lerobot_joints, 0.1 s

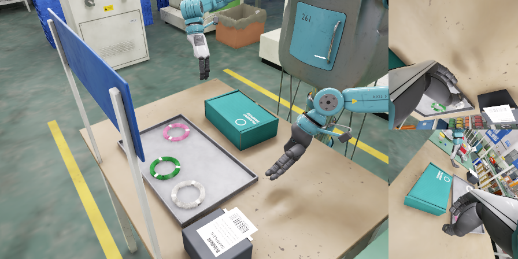R joints 59 48 -57 103 81 -70 -23, 466 -184 162, -3 -8 -100, 37 93 -9, 36, tips 15 21 124, 21 72 125, 4 72 125. L joints 53 57 -74 107 35 -50 -99, 540 286 90, 94 11 -33, 27 37 89, 30, tips 15 -25 124, 21 -69 125, 4 -69 125. Torso joints 364. Base. Camera 957 669 657, -36 -71 -61, -87 50 -6
{"right_j1.pos": 59.2, "right_j2.pos": 48.4, "right_j3.pos": -56.6, "right_j4.pos": 103.2, "right_j5.pos": 80.8, "right_j6.pos": -70.2, "right_j7.pos": -23.5, "right_grip.pos": 37, "right_thumb_x.pos": 14.9, "right_thumb_y.pos": 21.3, "right_thumb_z.pos": 124.4, "right_index_x.pos": 20.8, "right_index_y.pos": 71.8, "right_index_z.pos": 125.2, "right_middle_x.pos": 4.2, "right_middle_y.pos": 71.9, "right_middle_z.pos": 125.0, "left_j1.pos": 53.1, "left_j2.pos": 56.9, "left_j3.pos": -74.0, "left_j4.pos": 106.9, "left_j5.pos": 35.2, "left_j6.pos": -50.4, "left_j7.pos": -98.7, "left_grip.pos": 31, "left_thumb_x.pos": 15.0, "left_thumb_y.pos": -24.6, "left_thumb_z.pos": 124.4, "left_index_x.pos": 21.0, "left_index_y.pos": -69.2, "left_index_z.pos": 125.2, "left_middle_x.pos": 4.4, "left_middle_y.pos": -69.0, "left_middle_z.pos": 125.3, "t1.pos": 363.8, "forward.pos": 0.0, "left.pos": 0.0, "turn_left.pos": 0.0}

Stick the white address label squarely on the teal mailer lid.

{"right_j1.pos": 59.2, "right_j2.pos": 48.4, "right_j3.pos": -56.6, "right_j4.pos": 103.1, "right_j5.pos": 80.8, "right_j6.pos": -70.2, "right_j7.pos": -23.5, "right_grip.pos": 37, "right_thumb_x.pos": 15.0, "right_thumb_y.pos": 21.7, "right_thumb_z.pos": 124.1, "right_index_x.pos": 20.8, "right_index_y.pos": 72.0, "right_index_z.pos": 125.2, "right_middle_x.pos": 4.2, "right_middle_y.pos": 71.6, "right_middle_z.pos": 125.0, "left_j1.pos": 52.8, "left_j2.pos": 55.2, "left_j3.pos": -75.0, "left_j4.pos": 99.3, "left_j5.pos": 27.7, "left_j6.pos": -45.4, "left_j7.pos": -102.6, "left_grip.pos": 31, "left_thumb_x.pos": 15.1, "left_thumb_y.pos": -24.6, "left_thumb_z.pos": 124.4, "left_index_x.pos": 21.0, "left_index_y.pos": -68.7, "left_index_z.pos": 125.4, "left_middle_x.pos": 4.4, "left_middle_y.pos": -69.0, "left_middle_z.pos": 125.3, "t1.pos": 363.8, "forward.pos": 0.2, "left.pos": 0.0, "turn_left.pos": 0.0}
